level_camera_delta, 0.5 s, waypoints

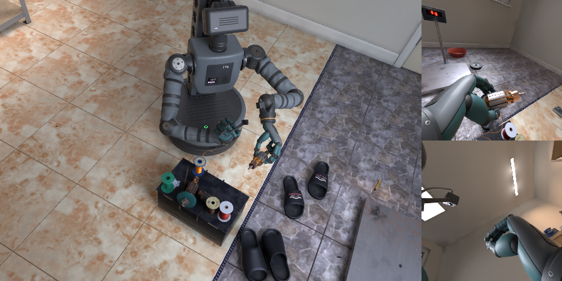R 204 994 832, 30 -49 -82, -59 -77 25, 0, tips 16 43 123, 24 52 126, 6 50 125, -10 41 61, -21 40 55. L 319 1096 807, -43 68 -60, -78 6 63, 34, tips 13 -21 124, 23 -72 125, 5 -70 125, -10 -43 56, -22 -42 51. Camera 1595, 9 78 62, 99 -11 0

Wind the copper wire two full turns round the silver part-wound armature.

R500544508511490527542t500476501i500524500m500525500r500499505l500500503 L500498500500500500485t506465488i498518495m500517493r500501500l501501501
